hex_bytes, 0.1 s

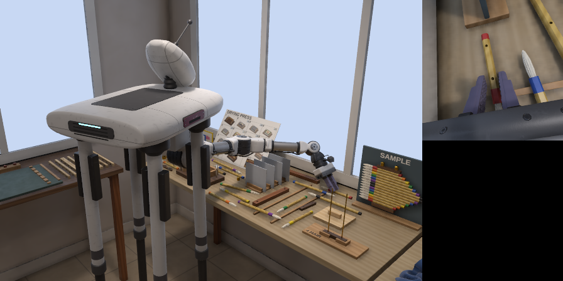R 596 863 1728, 43 76 -49, -75 0 -66, 21. Base. Camera 1665, 0 33 94, 100 1 0

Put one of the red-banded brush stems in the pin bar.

7FC808811800800800CF2800800800
